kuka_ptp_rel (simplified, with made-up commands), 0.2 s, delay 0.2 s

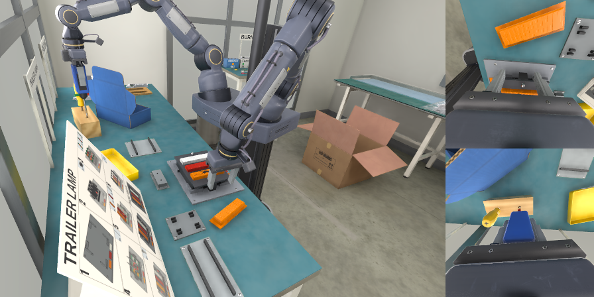R joints 11 41 -3 61 -18 74 0, 578 -372 224, -1 0 -100, 15 99 0, 42. L joints 17 40 1 102 -18 39 -110, 444 278 60, -5 -17 -98, 95 -31 0, 62. Torso joints 560. Base. Camera 912 661 525, -66 -56 -50, -68 72 10

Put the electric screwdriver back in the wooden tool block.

R: PTP_REL {A1 0.64, A2 1.48, A3 -0.22, A4 1.51, A5 -0.07, A6 -3.11, A7 0.23}
R: GRIP(32.0)
